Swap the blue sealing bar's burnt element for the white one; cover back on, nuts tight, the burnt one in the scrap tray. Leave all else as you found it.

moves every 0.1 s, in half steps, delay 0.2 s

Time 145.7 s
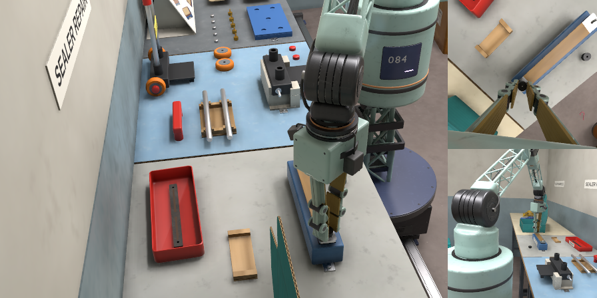C537 R534702445500600500578500563025e569546533

R500500498500584500500
R500500498500584500500
R500500498500584500500
R500500498500586502500
R500500498500586502500
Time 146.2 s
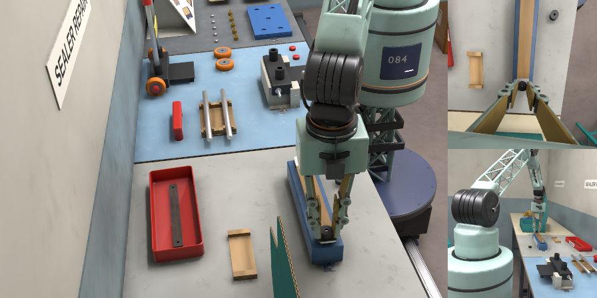C537 R534702445500600500600500492025e569546533

R500500498500586500500
R500500498500584500500
R500500498500584500500
R500500498500586500500
R500500498500586500500
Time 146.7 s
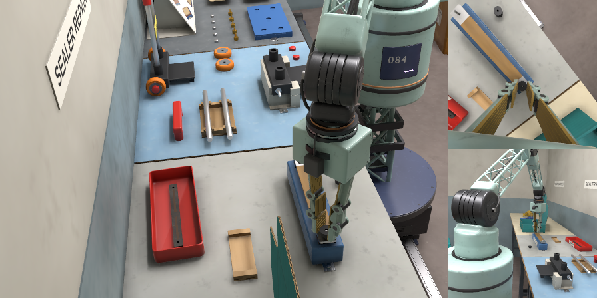C537 R534702445500600500566500425025e569546533

R500500498500586500500
R500500498500584500500
R500500498500584502500
R500500498500586502500
R500500498500584500500
